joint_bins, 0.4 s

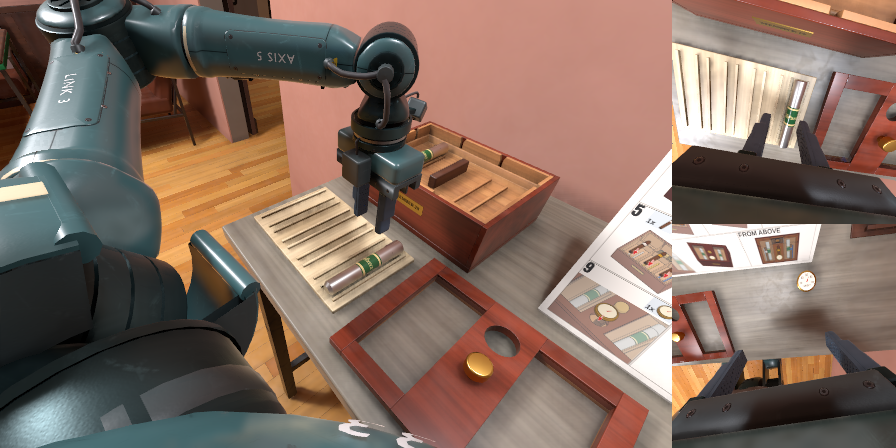R joints -5 121 36 124 -49 93 -133, 299 -280 233, 1 0 -100, 0 -100 0, 110. L joints 125 64 -116 122 -75 87 46, 372 270 102, 1 1 -100, -15 -99 -1, 37. Torso joints 265. Base. Head 45 42. Camera 88 59 400, 53 53 -67, 71 -71 0

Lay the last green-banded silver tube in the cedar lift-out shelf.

128 128 128 128 128 128 128 255 117 130 124 147 114 115 145 87 128 128 128 128 128 128
